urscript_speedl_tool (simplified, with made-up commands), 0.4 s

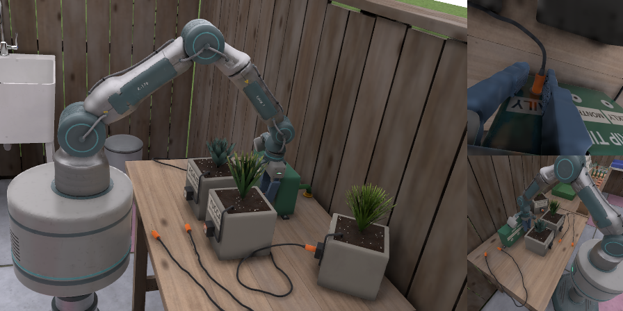R 195 763 1372, -7 99 9, -33 -11 94, 27. Base. Camera 1646, 5 42 91, 99 -12 0

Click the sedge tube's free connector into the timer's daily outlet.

speedl(in_tool([0.021, 0.015, -0.080, 0.01, -0.02, 0.02]), a=5)
rq_move(179)
set_base([0.000, 0.000, 0.000])
